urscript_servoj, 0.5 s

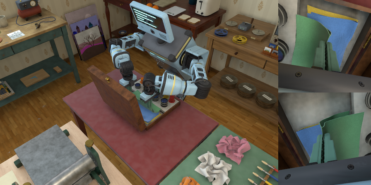R joints 140 -1 -92 70 104 -92 -18, 542 65 91, 1 1 -100, -100 2 -1, 2. L joints 136 48 -86 99 98 -100 -38, 540 255 90, 1 -1 -100, 100 0 1, 2. Torso joints 260. Base. Camera 1248 979 1126, -49 -56 -67, -73 68 -4
servoj([2.4435, -0.0168, -1.6023, 1.2130, 1.8092, -1.6108, -0.3219]) # right
rq_move(249) # right
servoj([2.3668, 0.8299, -1.4971, 1.7299, 1.7153, -1.7390, -0.6571]) # left
rq_move(250) # left
set_torso([0.260])
set_base([0.000, 0.000, 0.0000])

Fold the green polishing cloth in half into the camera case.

servoj([2.4053, -0.0560, -1.6188, 1.0925, 1.7770, -1.6056, -0.4050]) # right
rq_move(246) # right
servoj([2.3292, 0.7888, -1.5080, 1.6410, 1.6700, -1.7084, -0.7118]) # left
set_base([0.000, 0.000, 0.0001])
